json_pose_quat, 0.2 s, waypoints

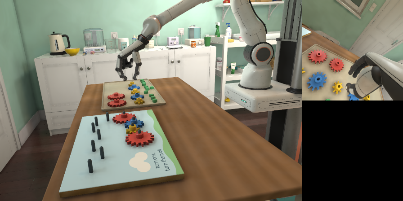R 727 -105 93, 0 1 -100, 98 -19 0, 30, tips 22 41 177, 33 92 178, 9 92 178, -14 57 94, -30 56 84. Base. Camera 813 1089 348, -15 -94 -31, -98 18 -5
{"arm": {"position": [0.727, -0.105, 0.093], "rotation": [0.004, -0.770, -0.638, -0.006], "gripper": 0.030, "thumb": [0.022, 0.041, 0.177], "index": [0.033, 0.092, 0.178], "middle": [0.009, 0.092, 0.178], "ring": [-0.014, 0.057, 0.094], "little": [-0.030, 0.056, 0.084]}, "base": [0.000, 0.000, 0.000]}

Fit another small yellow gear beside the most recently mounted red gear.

{"arm": {"position": [0.719, -0.158, 0.093], "rotation": [0.003, -0.797, -0.604, -0.001], "gripper": 0.031, "thumb": [0.021, 0.040, 0.177], "index": [0.034, 0.093, 0.178], "middle": [0.009, 0.093, 0.178], "ring": [-0.014, 0.057, 0.093], "little": [-0.031, 0.056, 0.084]}}
